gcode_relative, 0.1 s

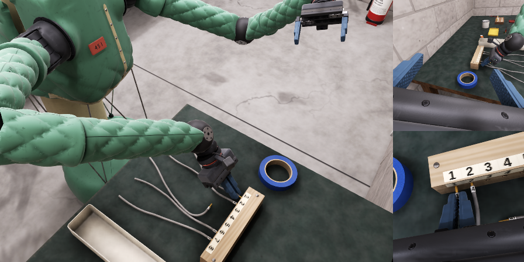R 778 -274 28, 65 -10 -76, -15 -99 0, 5. L 833 122 318, 21 -96 -18, -94 -15 -31, 110. Camera 881 -739 875, -28 57 -78, 89 45 1

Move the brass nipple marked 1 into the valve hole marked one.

T1 G91 G1 X1.0 Y-0.3 Z0.1 A0.0 B0.0 C0.0 S0.0
